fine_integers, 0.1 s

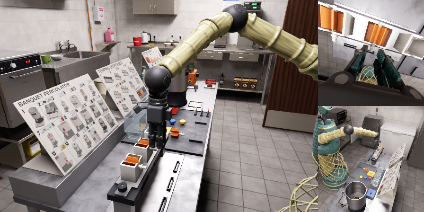R 788 163 199, 0 1 -100, -9 -100 -1, 28. Base. Camera 642 829 614, 19 -91 -38, -98 -21 0
78780,16293,19873,-31314,1367,-25,2752,0,0,0

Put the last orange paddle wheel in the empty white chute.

78566,15049,22734,-31319,1357,-17,2753,-1,0,-3
